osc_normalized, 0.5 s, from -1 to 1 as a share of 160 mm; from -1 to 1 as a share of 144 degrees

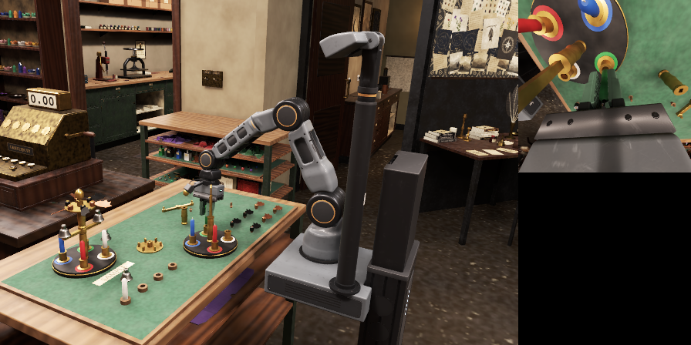R 480 56 115, 0 17 -98, 100 0 0, 13. Base. Camera -301 1276 731, 41 -86 -30, -90 -44 4

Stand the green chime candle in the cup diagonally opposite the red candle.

[-0.001, -0.001, -0.044, 0.000, 0.000, 0.000, 0.81, 0.000, 0.000, 0.000]
